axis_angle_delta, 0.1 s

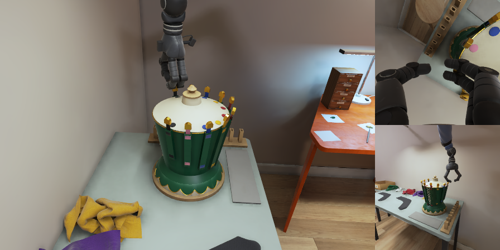R 920 -24 284, 11 -5 -99, -89 44 -12, 26, tips 0 -25 159, 15 23 161, -15 24 161. Base. Camera 371 604 619, 51 -69 -52, -79 -61 3

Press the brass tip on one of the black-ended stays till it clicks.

position: 0.1 -0.1 0.6; rotation: -0.57 -0.82 0.03 1.2; gripper: 3.2; thumb: 0.0 0.0 0.0; index: 0.0 0.5 0.2; middle: 0.0 0.5 0.3
